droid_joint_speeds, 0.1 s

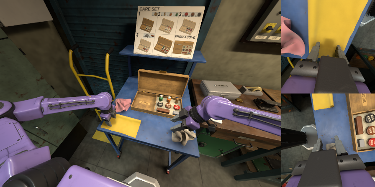R joints 131 51 53 125 -38 -57 -22, 405 -78 960, 0 50 -87, 100 2 1, 43. L joints 125 75 41 126 -66 -86 -17, 397 302 834, 0 -1 -100, -100 0 0, 54. Torso joints 691. Base. Camera 129 22 1411, 70 20 -69, 27 -96 0

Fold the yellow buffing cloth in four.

[0.00, 0.00, 0.00, 0.00, 0.00, 0.00, 0.00, 0.54, 0.10, 0.27, -0.06, -0.06, -0.01, -0.20, -0.15, 0.43, 0.000, 0.000, 0.000, 0.00]
